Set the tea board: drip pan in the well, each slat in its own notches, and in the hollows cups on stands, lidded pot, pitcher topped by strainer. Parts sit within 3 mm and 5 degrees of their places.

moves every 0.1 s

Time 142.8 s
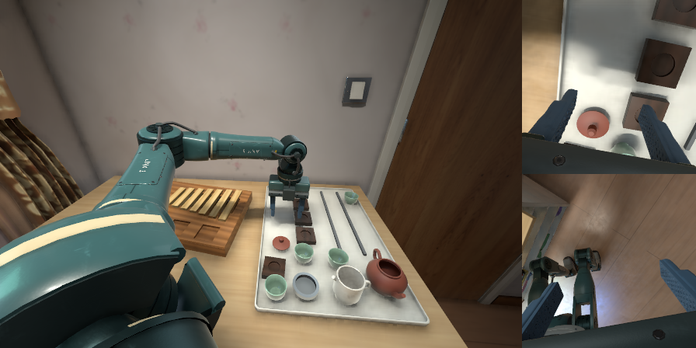C529 R614542213499600500565500424110e589503143 L523602367499600501599501489070e450538350 E550529

L536506478500498499500
L527508484500498500500
L516507491
L507504496
hold
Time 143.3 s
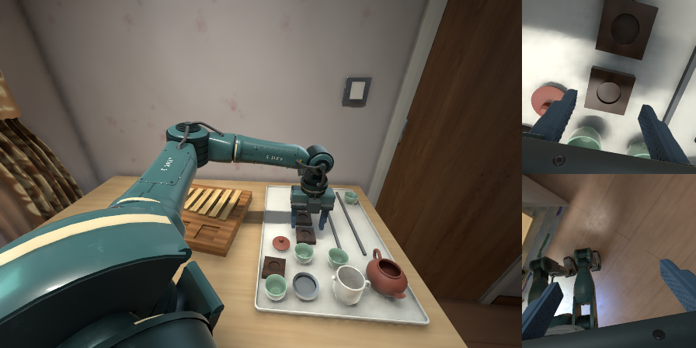C529 R614542213499600500565500424110e589503143 L536605359499600501600501492070e462538352 E550529

hold
L499511501
L499521501
L500522501
L500516500
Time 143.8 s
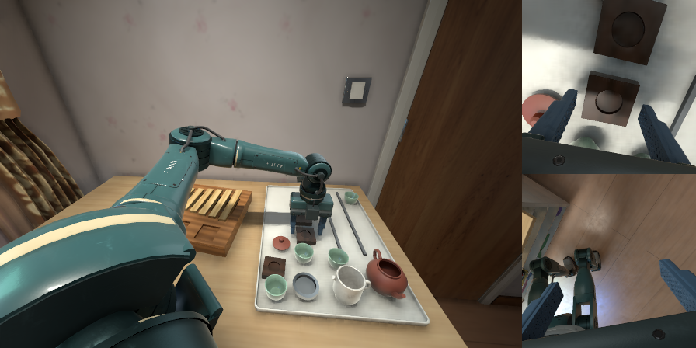C529 R614542213499600500565500424110e589503143 L536611360499600500600501492070e462541352 E550529

L500509500
L500503500
hold
L500500499500500499475
hold
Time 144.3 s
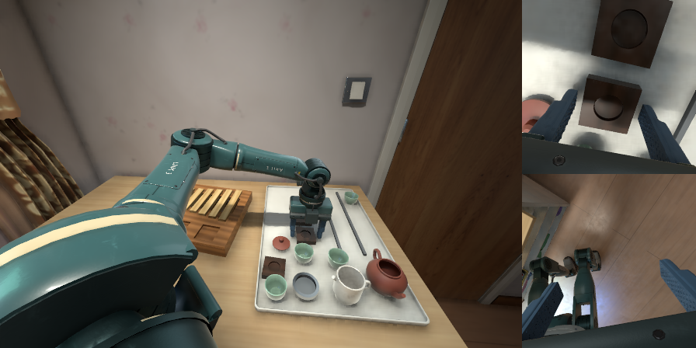C529 R614542213499600500565500424110e589503143 L536614360500600500600500492066e462542352 E550529

hold
hold
hold
hold
L500498500
L500492500
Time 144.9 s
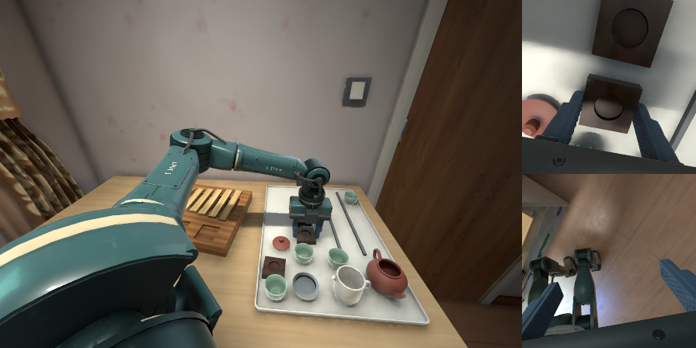C529 R614542213499600500565500424110e589503143 L536614360500600500600500492055e462542352 E550529

L499485501
L493479501e493491499
L484477501e485491498
L469479503500501501500e469494495
L455484504
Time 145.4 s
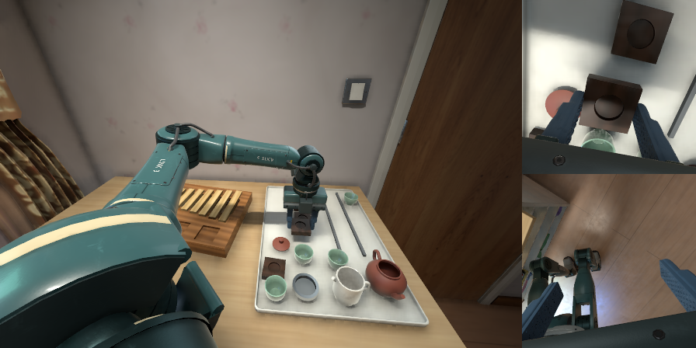C529 R614543213499600500565500424110e589503143 L531606360500600501600500491055e454539351 E550529

L448488504500501501500
L446491504501502501500
L446494505501502502500
L447495505501501502500
L446496505501501501500
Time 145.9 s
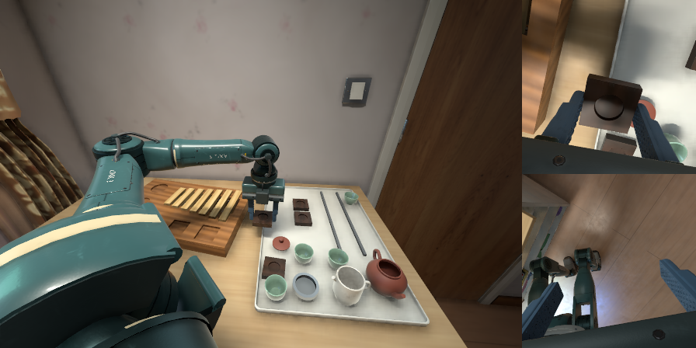C529 R614543213499600500565500424110e589503143 L503600363499600502599502489055e428543342 E550529

L446497505501502501500
L446498505501502502500
L445498505501502502500e466518467
L446499505501502501500e471519467
L446499505501502501500e474518466
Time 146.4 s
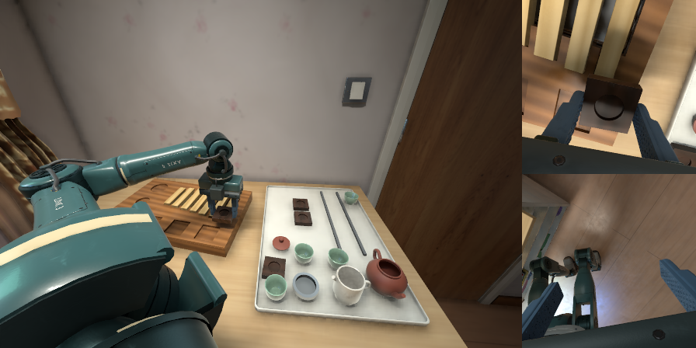C529 R614543213499600500565500424110e589503143 L471598366497600505599504485055e408552324 E550529

L445499506502501502500
L445500506502501502500
L446500505501502502500
L447501505501502501500
L445501506502501501500e486499470
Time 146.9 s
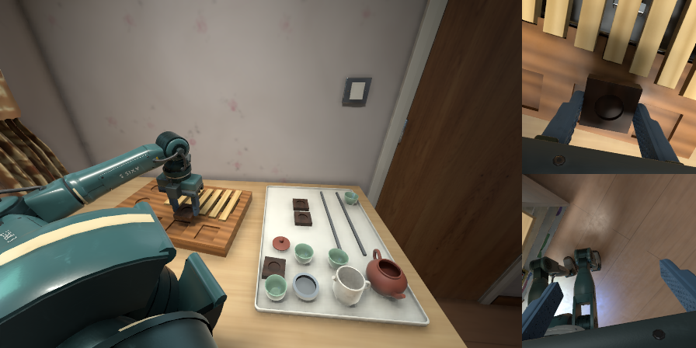C529 R614543213499600500565500424110e589503143 L444598369495600507598506482055e398557307 E550529

L445501506502501501500e489497474
L446501505501502502500e492501478
L445502505501502502500
L446503505502501501500
L447504505502501501500
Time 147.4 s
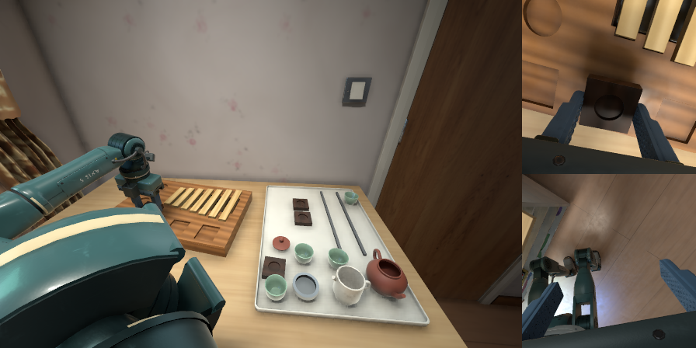C529 R614543213499600500565500424110e589503143 L412599372494599510598508480055e393556295 E550529

L449504505e498501492
L452505505501501501500e499501495
L462507504501501501500e500502499
L475507502
L488504501
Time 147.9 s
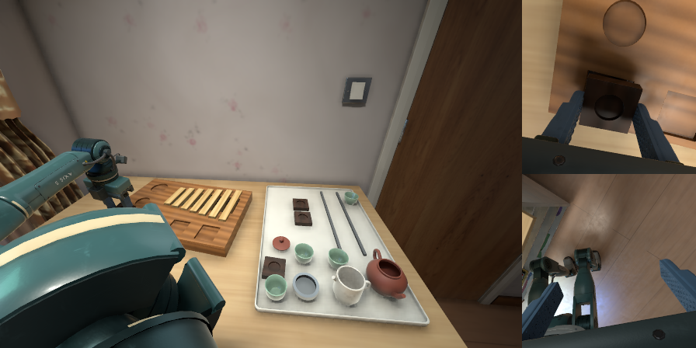C529 R614543213499600500565500424110e589503143 L390602375493599512597509478055e393557293 E550529

hold
hold
hold
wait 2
L501500500
hold
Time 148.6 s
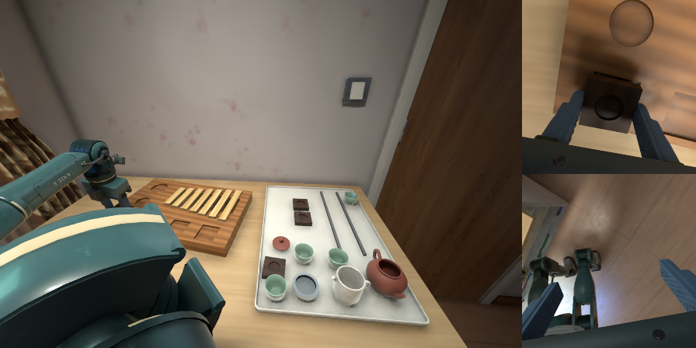C529 R614543213499600500565500424110e589503143 L389602375493599512597510478055e393557293 E550529

hold
hold
L501502500500501500500
L501505501
L501507501
L501507500
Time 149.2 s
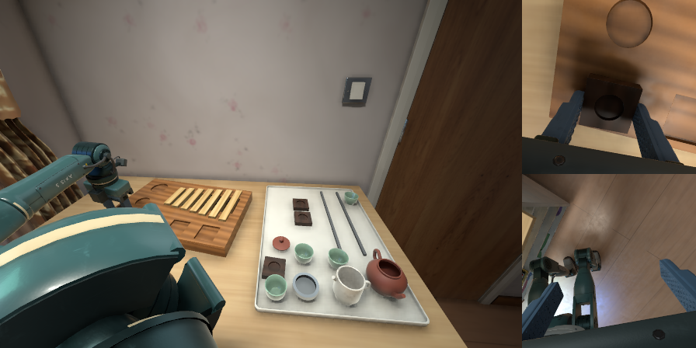C529 R614543213499600500565500424110e589503143 L389604375493599512597510477055e393557293 E550529

L501505498
L501502497
L501502498497500498500
L501503499493500496500
L500505501492500495500
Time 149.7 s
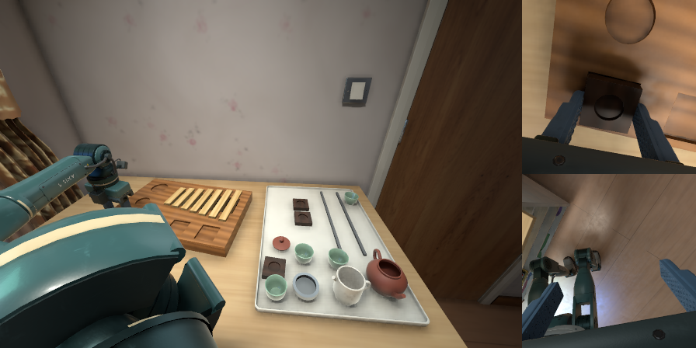C529 R614543213499600500565500424110e589503143 L389606374496600506597505477055e393557295 E550529

L500505502493500496500
L500503501496500497500
L500502501
hold
hold
L500500500
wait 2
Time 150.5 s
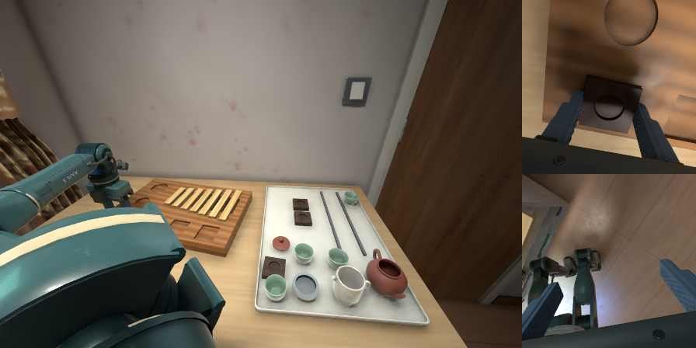C529 R614543213499600500565500424110e589503143 L389607375500600501597500477055e394556299 E550529

hold
L500501500500500500510
L500501500500500500509
hold
hold
L500500501
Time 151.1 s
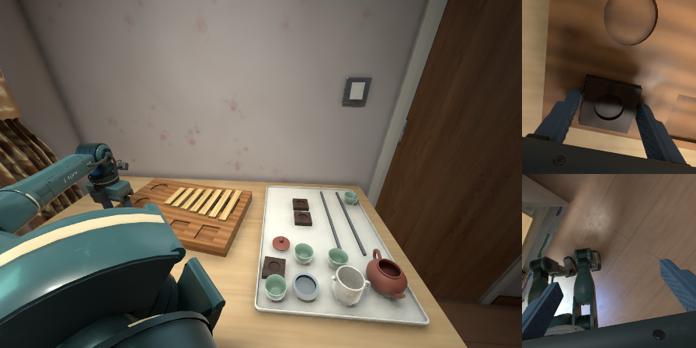C529 R614543213499600500565500424110e589503143 L389607375500600501597500477064e394556299 E550529

L500495501
L501488501500500500506
L510486500
L523488501
L536492501e501501503
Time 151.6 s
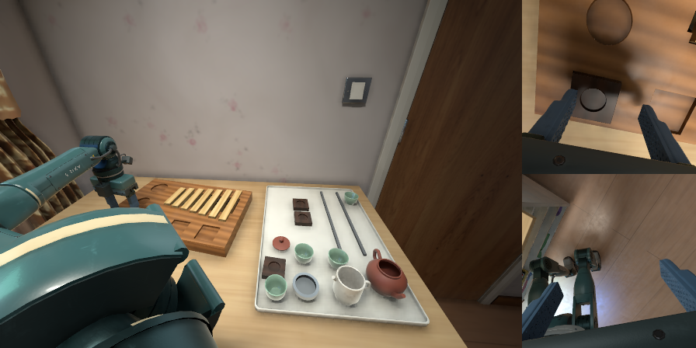C529 R614543213499600500565500424110e589503143 L394602375500600501597500477070e394554299 E550529

L546494501500499500500e502503505
L551496502500498500500e503501508
L554497502e505500514
L554498502499499500500e506501515
L553499502499498499500
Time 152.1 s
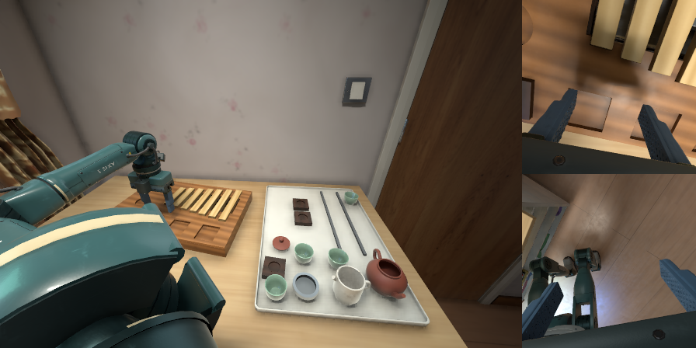C529 R614543213499600500565500424110e589503143 L424600376499600501598501480070e396555304 E550529

L553499502500498499500
L553500502
L553500501500498500500
L553500501e515495526
L554500502500498499500e519495529
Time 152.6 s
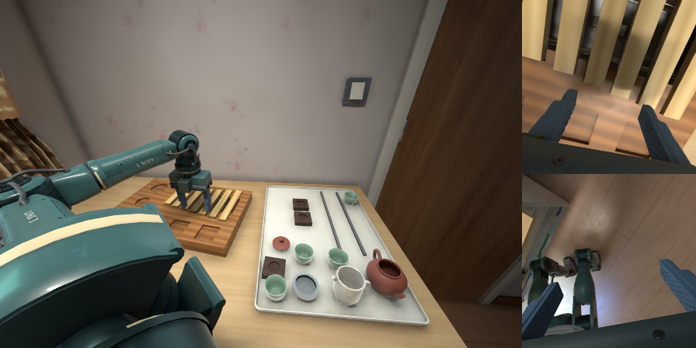C529 R614543213499600500565500424110e589503143 L453600376499600501599501483070e403552317 E550529

L553500503e521491530
L553500502500498500500e525489531
L553501502e528490530
L553501502500498499500
L553501502
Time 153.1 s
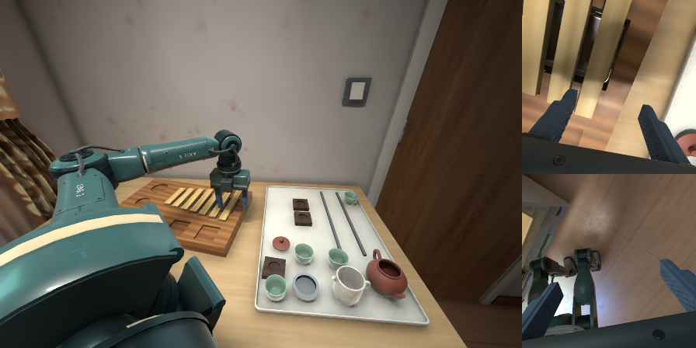C529 R614543213499600500565500424110e589503143 L479600377500600501599500486070e417547334 E550529

L552502502500499500500
L552502502500498500500
L553502502
L553502502500499500500
L553503502501498500500
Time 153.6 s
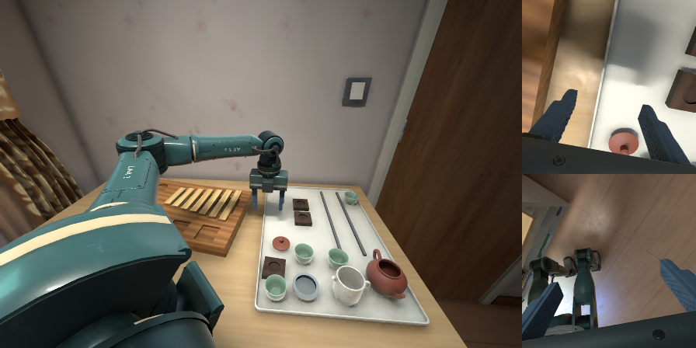C529 R614543213499600500565500424110e589503143 L510602378499600500599501489070e439542347 E550529

L553503502e547492514
L551504503500499499500
L549505503500499499500
L540507502
L530507501
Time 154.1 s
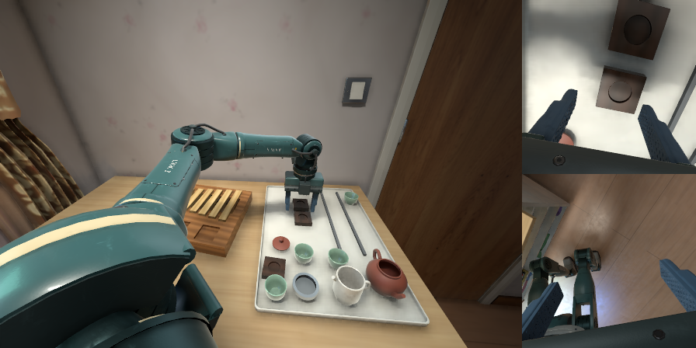C529 R614543213499600500565500424110e589503143 L535605379500600500600500491070e464540352 E550529

L515505500
hold
L500500501
L500500501500499500500
hold
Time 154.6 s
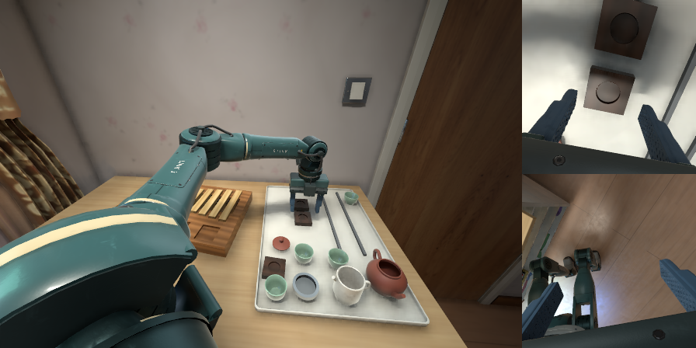C529 R614543213499600500565500424110e589503143 L538606379500600500600500492070e468540352 E550529

L500501500
L499509500
L499519501
L499521501
L500518500
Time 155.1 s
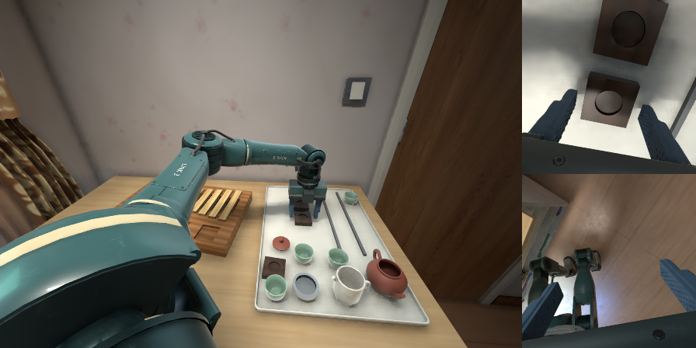C529 R614543213499600500565500424110e589503143 L538613379500600500600500492070e468543352 E550529

L500510500
L500504500
hold
L500500500501500500475
hold
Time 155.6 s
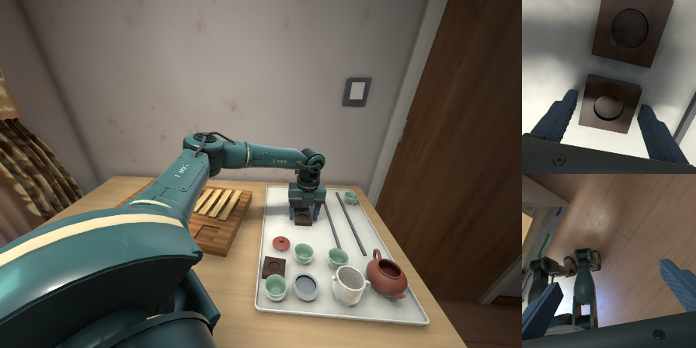C529 R614543213499600500565500424110e589503143 L538615379500600501600500492064e468544352 E550529

hold
hold
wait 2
L500499500
L500493500
L500486500
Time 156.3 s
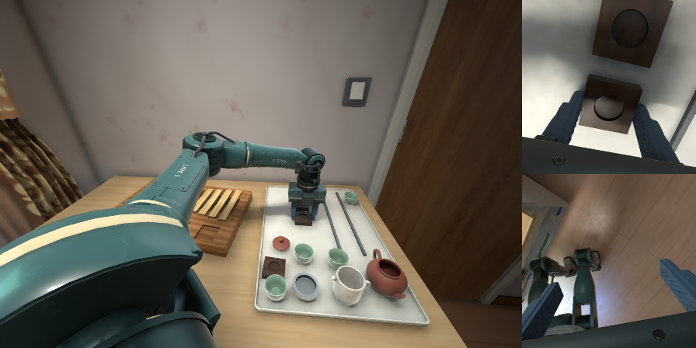C529 R614543213499600500565500424110e589503143 L538613379500600501600500492055e468544352 E550529

L492482499
L480483498
L466485497500501501500
L454487495
L449489494501502501500
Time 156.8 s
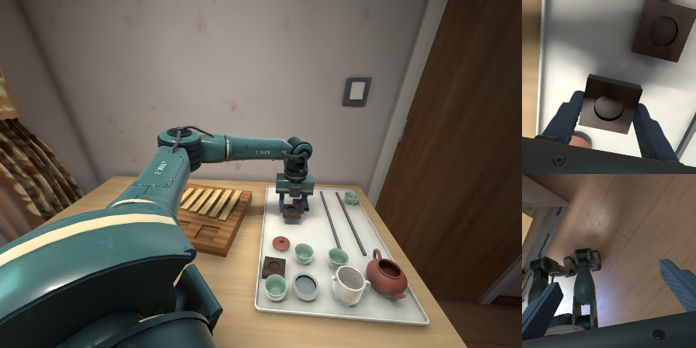C529 R614543213499600500565500424110e589503143 L524605378499600501600501491055e454541351 E550529

L447491494501502501500
L447493495501502502500
L446494495501502502500
L446495495501502501500
L446495495501502501500
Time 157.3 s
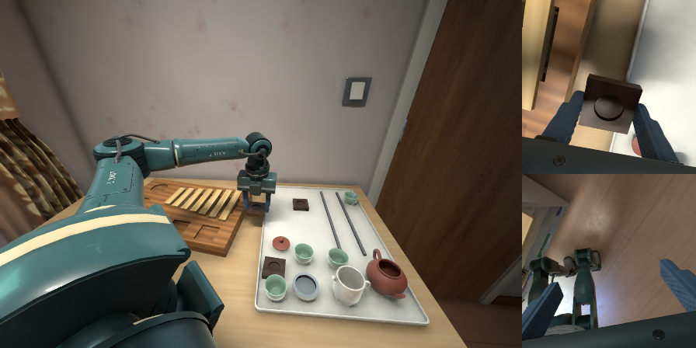C529 R614543213499600500565500424110e589503143 L498601376498600504599503488055e427544341 E550529

L447496495501502502500
L446497495501502502500
L446497495501502502500e465514466
L446498495501502502500e468516465
L447498495501502501500e472516464
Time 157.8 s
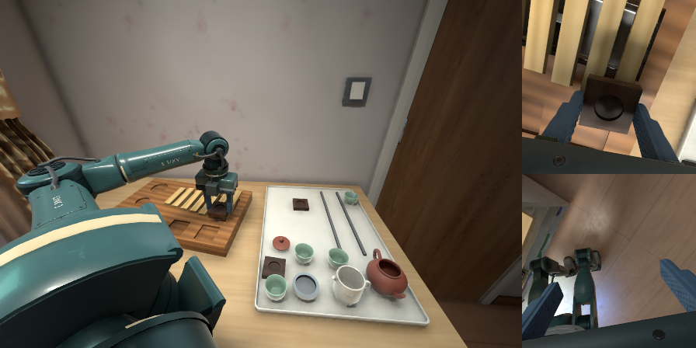C529 R614542213499600500565500424110e589503143 L466599373495600507598506484055e408550324 E550529

L447498495501502501500e475513463
L447499495502502502500e479511464
L447500495502502502500e481509463
L445500495e484508464
L446501496501501501500e487507466
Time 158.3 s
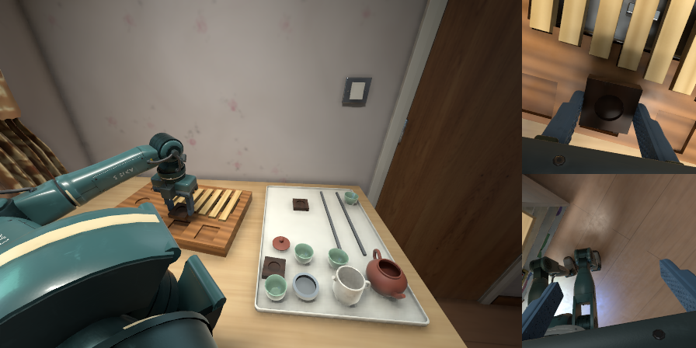C529 R614543213499600500565500424110e589503143 L437598371494599510598508480055e397556304 E550529

L448503496501502501500e490504470
L450504496501502501500e492502473
L461506496501501501500e495504479
L474509498
L488507499501500501500
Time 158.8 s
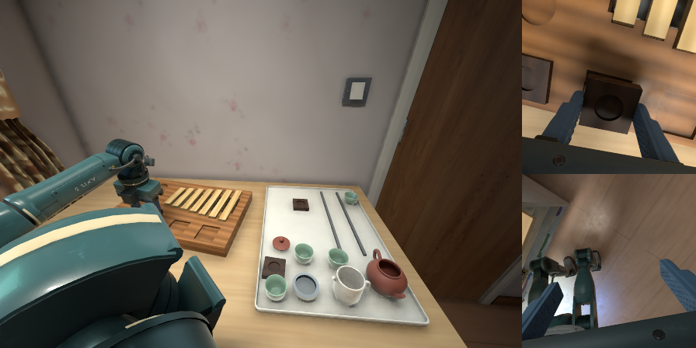C529 R614543213499600500565500424110e589503143 L415601369493599512597509478055e393559292 E550529

L496503500
hold
hold
L500502500
L500505501
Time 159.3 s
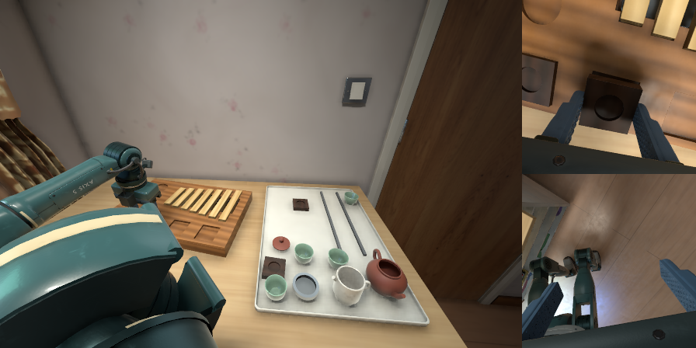C529 R614543213499600500565500424110e589503143 L413603369492599513597510478055e393559291 E550529

L500507501
L501507500
L502504498
L502502497499500500500
L501503498496500498500
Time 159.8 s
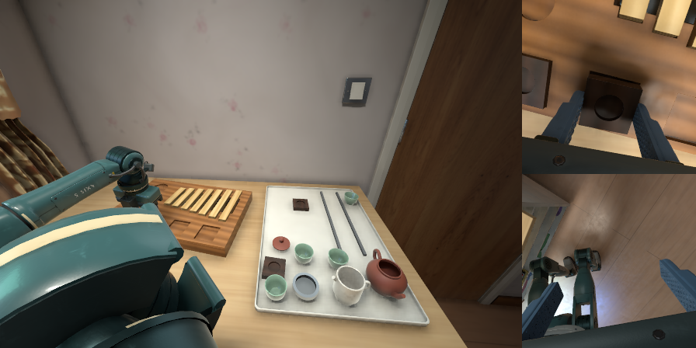C529 R614543213499600500565500424110e589503143 L413605368492599512597510478055e393559291 E550529

L500504500493500495500
L500506501492500495500
L499506501493500496500
L499503501496500497500
hold
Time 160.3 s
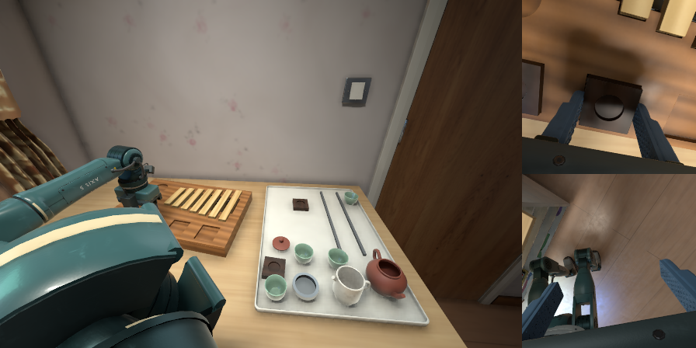C529 R614543213499600500565500424110e589503143 L413607369500600501597500478055e394558295 E550529

hold
L500500500500500500500
hold
hold
hold
L500500500500500500510
L500500500500500500509
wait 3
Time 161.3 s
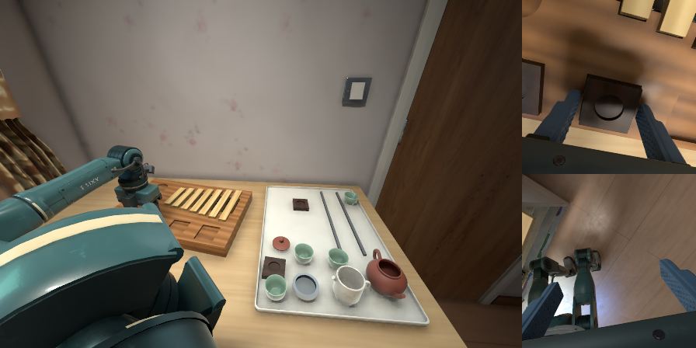C529 R614543213499600500565500424110e589503143 L413607369500600500597500478064e394558295 E550529

L500494500
L500487501500500500506
L510486503
L523490506
L537493509500499500500e507499521
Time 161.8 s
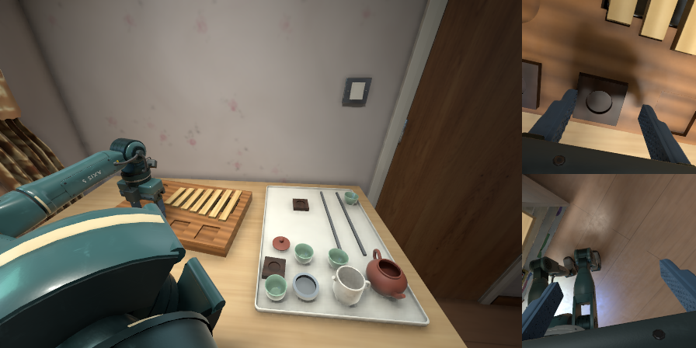C529 R614543213499600500565500424110e589503143 L418602370500600501597500478070e394556298 E550529

L546495511e510499527
L552496513500499500500e512497530
L554497513500498500500e515492534
L554498513500498500500e517491534
L553499512500498500500e520492534
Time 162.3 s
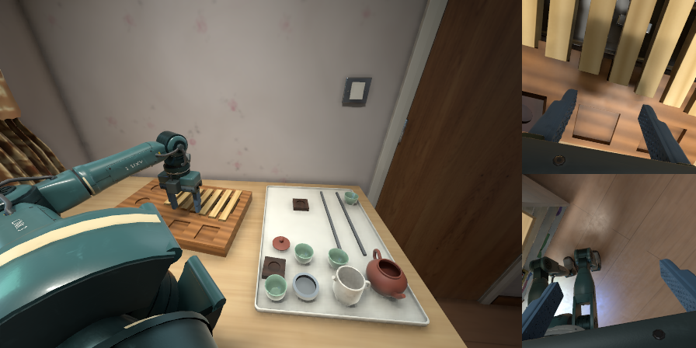C529 R614543213499600500565500424110e589503143 L445600376499600500598501481070e401553315 E550529

L554499513500498500500
L552499513500498500500
L552500513500498500500
L554500514500498499500
L553501513500498499500
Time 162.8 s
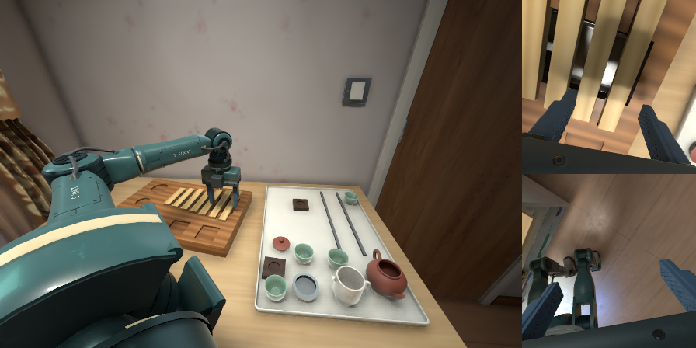C529 R614543213499600500565500424110e589503143 L474600383499600500599501485070e417547334 E550529

L553500513501498500500
L552501513501498500500
L553501513500498499500
L554502513500498499500e548491521
L553502513501498500500e549491517
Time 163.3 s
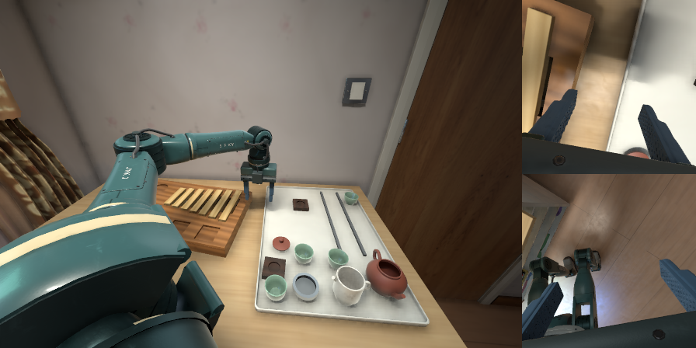C529 R614543213499600500565500424110e589503143 L503601390500600500599500488070e440541347 E550529

L553502514e553492514
L553503514500499500500e555498510
L552504513500498500500e557500506
L550505512e557504502
L540507511501499499500e547506499
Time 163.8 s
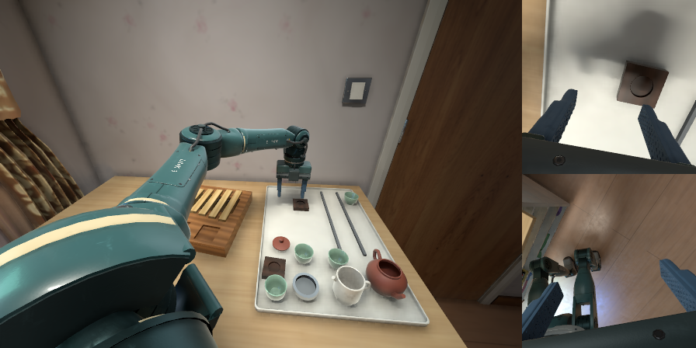C529 R614543213499600500565500424110e589503143 L531603396499600499600501491070e471540352 E550529

L529509508
L515506505
hold
hold
L499500500
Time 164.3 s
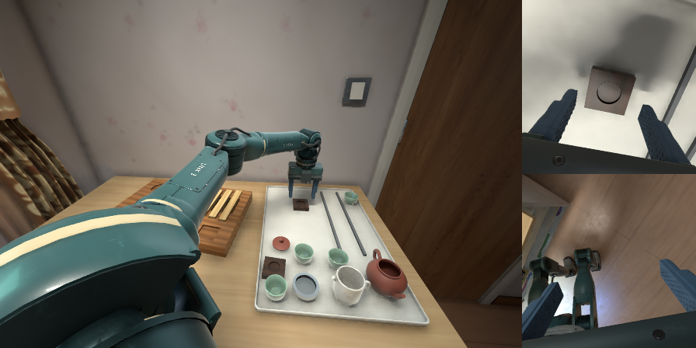C529 R614543213499600500565500424110e589503143 L539605398500600500600500492070e481542351 E550529

hold
hold
hold
L499500500
hold
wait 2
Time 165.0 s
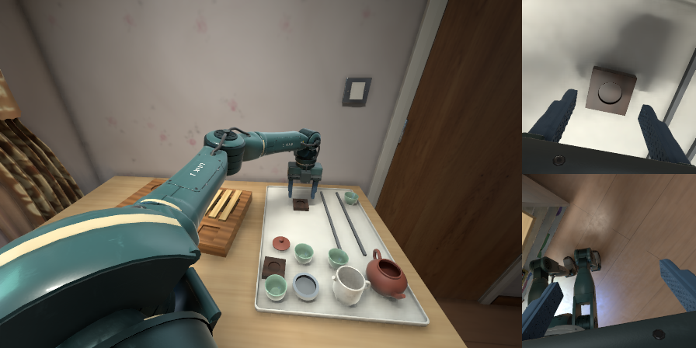C529 R614543213499600500565500424110e589503143 L539606398500600500600500492070e480542351 E550529

L500511500
L501521500500500501500
L501523500
L500517500
L499509500
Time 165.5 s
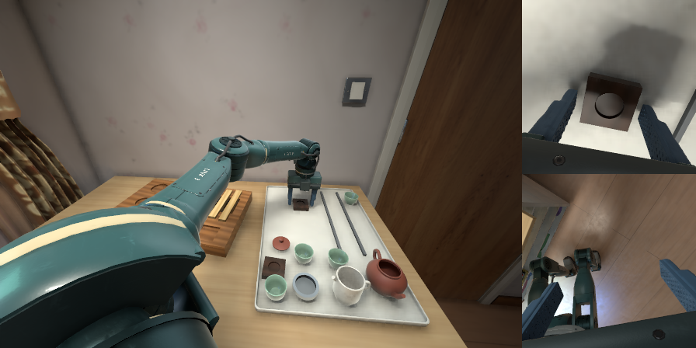C529 R614543213499600500565500424110e589503143 L539614398499600500600501492070e482546351 E550529

hold
hold
L500500500500500500475
hold
hold
hold
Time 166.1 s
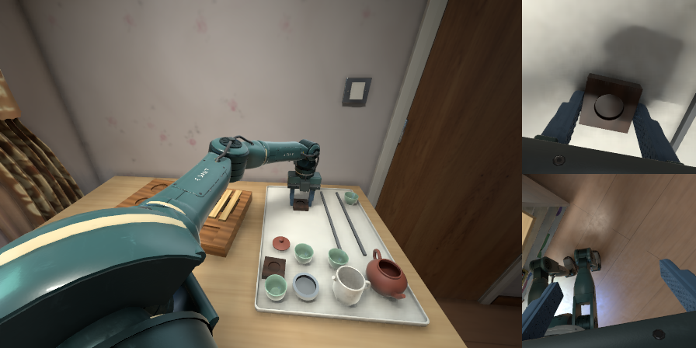C529 R614543213499600500565500424110e589503143 L539615398499600500600501492056e482546351 E550529

hold
hold
L500499500
L500492500
L498485499
L490483496
